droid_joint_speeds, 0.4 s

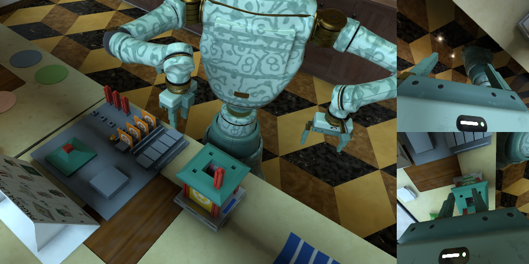R joints 91 36 -71 100 139 -135 48, 478 -165 339, 1 1 -100, -91 41 -1, 40. L joints 78 72 -82 131 -132 105 -154, 348 296 218, -1 -1 -100, 0 -100 1, 110. Torso joints 358. Base. Camera 1108 12 1009, -66 -12 -74, -23 97 5

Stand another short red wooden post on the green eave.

[-0.41, 0.71, 0.23, 0.69, -0.13, 0.11, -0.15, 0.64, -0.01, 0.00, 0.00, -0.01, 0.00, -0.01, 0.00, 0.00, 0.003, 0.000, 0.000, 0.000]
